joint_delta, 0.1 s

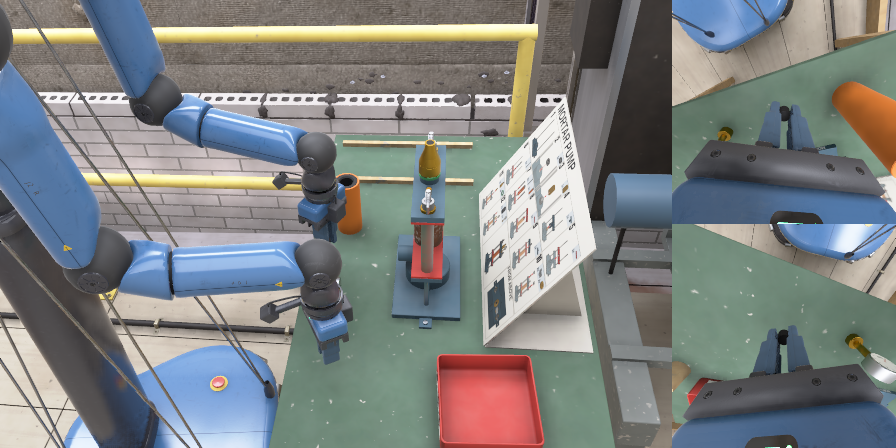R joints -7 1 83 0 -84 -15, 428 -172 66, -1 0 -100, -37 93 1, 15. L joints -18 1 82 0 -84 -18, 419 108 63, 0 0 -100, 58 81 0, 15. Torso joints 818. Base. Camera 521 -893 1048, -6 73 -68, 100 1 -8

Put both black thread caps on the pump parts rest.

R507500444499560493492 L492499448501555508493 B500500500
